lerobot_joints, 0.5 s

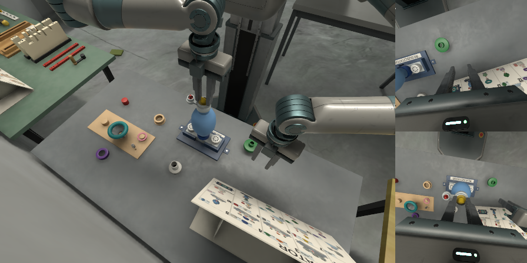R joints 82 9 -87 116 -97 95 107, 431 60 263, 0 0 -100, 0 100 0, 28. L joints 66 59 -91 124 -112 80 60, 458 301 121, 0 0 -100, 12 99 0, 39. Torso joints 762. Base. Camera 767 260 713, -43 -29 -86, -53 85 -2
{"right_j1.pos": 81.7, "right_j2.pos": 8.7, "right_j3.pos": -87.1, "right_j4.pos": 116.2, "right_j5.pos": -96.8, "right_j6.pos": 95.2, "right_j7.pos": 106.8, "right_grip.pos": 22, "left_j1.pos": 66.0, "left_j2.pos": 58.9, "left_j3.pos": -90.6, "left_j4.pos": 123.5, "left_j5.pos": -112.3, "left_j6.pos": 79.5, "left_j7.pos": 59.9, "left_grip.pos": 30, "t1.pos": 762.2, "forward.pos": 0.0, "left.pos": 0.0, "turn_left.pos": 0.0}

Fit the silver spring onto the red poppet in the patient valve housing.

{"right_j1.pos": 84.7, "right_j2.pos": 12.5, "right_j3.pos": -84.1, "right_j4.pos": 116.2, "right_j5.pos": -92.8, "right_j6.pos": 96.7, "right_j7.pos": 100.4, "right_grip.pos": 22, "left_j1.pos": 66.0, "left_j2.pos": 58.8, "left_j3.pos": -90.6, "left_j4.pos": 123.5, "left_j5.pos": -112.3, "left_j6.pos": 79.6, "left_j7.pos": 59.9, "left_grip.pos": 30, "t1.pos": 762.2, "forward.pos": 0.0, "left.pos": -0.1, "turn_left.pos": 0.0}
